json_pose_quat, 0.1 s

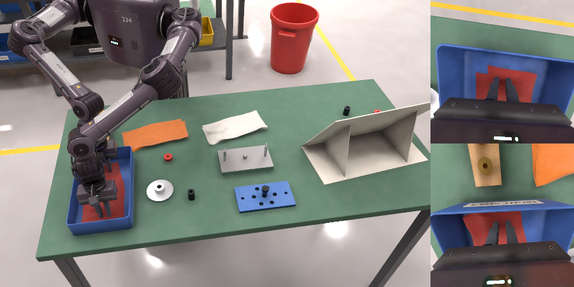R 455 53 879, 0 0 -100, -55 84 0, 15. L 616 159 880, 11 8 -99, 55 -84 0, 15. Base. Camera 1079 758 1872, -64 -28 -72, -39 92 -1
{"right": {"position": [0.455, 0.053, 0.879], "rotation": [0.000, -0.284, 0.959, 0.001], "gripper": 0.015}, "left": {"position": [0.616, 0.159, 0.880], "rotation": [0.021, -0.956, -0.284, -0.066], "gripper": 0.015}, "base": [0.000, 0.000, 0.000]}

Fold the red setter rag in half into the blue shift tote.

{"right": {"position": [0.457, 0.057, 0.876], "rotation": [0.000, -0.268, 0.964, 0.001]}, "left": {"position": [0.622, 0.158, 0.877], "rotation": [0.020, -0.960, -0.271, -0.066]}}
